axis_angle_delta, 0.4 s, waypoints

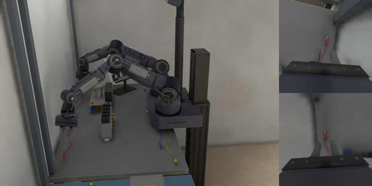R 644 -425 949, 18 -23 -96, -98 -5 -17, 32. L 639 382 952, 15 21 -97, 99 3 17, 32. Base. Camera 319 1677 1715, -5 -92 -38, -100 7 -3

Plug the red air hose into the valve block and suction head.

right position: 0.5 -0.6 -2.0; rotation: -0.06 0.25 -0.96 2.0
left position: 1.1 0.5 -2.3; rotation: 0.95 0.22 -0.23 2.3
base: 0.1 0.0 0.0
